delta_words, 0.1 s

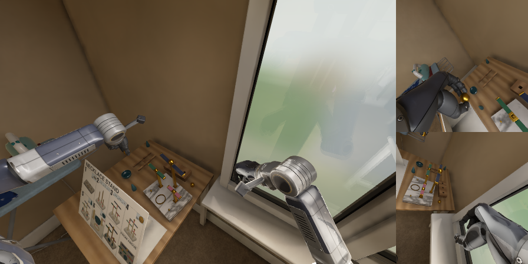R 150 488 294, 0 100 0, -35 0 94, 11, tips 15 29 124, 15 65 125, 6 43 74, -10 40 66, -22 39 60. L -315 484 462, 5 100 4, 67 0 -75, 18, tips 15 -29 124, 24 -62 125, 6 -62 125, -10 -43 56, -22 -42 51. Base. Head 4 39. Camera 1541, 0 63 77, 100 0 0

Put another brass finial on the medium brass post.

R right 0 tipaway 0t500500500i500499500m500500499l501500499 L right 40 down 36 tipaway 1 ccw 2 tipright 1 close 15t502484496i499509498m500507497r500500500l501501500
